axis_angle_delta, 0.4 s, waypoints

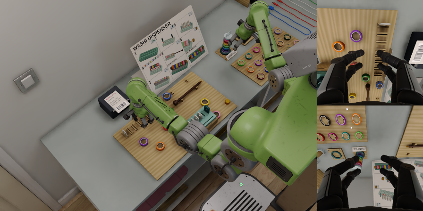R 540 -388 208, 28 0 -96, 0 100 0, 50, tips 18 -33 147, 18 33 147, -18 33 147, -18 -33 147. L 583 216 112, 0 0 -100, 100 1 0, 28, tips 18 22 147, 18 -22 147, -18 -27 147, -18 27 146. Base. Camera -86 640 1462, 42 -33 -84, -68 -74 -5

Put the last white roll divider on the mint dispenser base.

right position: 0.1 0.1 0.0; gripper: 5.0; thumb: 0.0 0.0 0.0; index: 0.0 0.0 0.0; middle: 0.0 0.1 0.0; ring: 0.0 -0.1 0.0
left position: 3.3 5.4 -2.6; rotation: -0.08 1.00 0.01 0.1; gripper: 4.0; thumb: 0.0 0.6 0.0; index: 0.0 -0.6 0.0; middle: 0.0 -0.1 0.0; ring: 0.0 0.1 0.1
base: 0.0 0.0 0.0
